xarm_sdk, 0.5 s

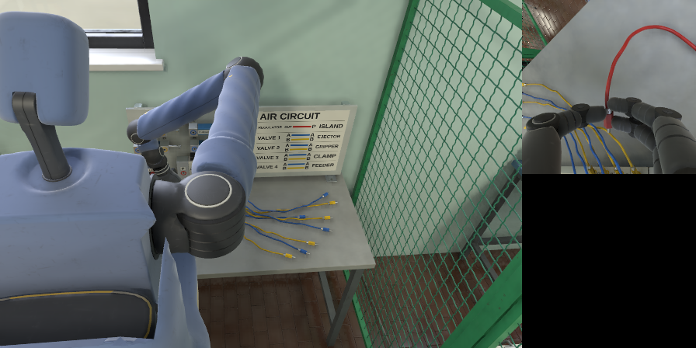R 662 -115 126, -9 -32 -94, 50 81 -32, 4, tips 0 -15 158, 15 7 161, -15 15 161. Base. Camera -428 -253 1289, 73 -11 -68, -11 -99 5
arm.set_servo_cartesian([661.8, -115.2, 126.4, -161.1, 5.3, 150.1])
arm.set_gripper_position(21)
arm.move_thumb(0.0, -15.4, 157.9)
arm.move_index(15.2, 7.0, 161.0)
arm.move_middle(-15.2, 14.6, 160.9)
base.move(0.0, 0.0, 0.0)

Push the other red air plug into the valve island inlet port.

arm.set_servo_cartesian([732.7, -111.4, 144.5, -151.0, 4.5, 169.6])
arm.set_gripper_position(0)
arm.move_thumb(0.0, -4.3, 151.8)
arm.move_index(15.2, -3.0, 155.0)
arm.move_middle(-15.2, 3.6, 154.9)
base.move(0.0, 0.1, 0.0)
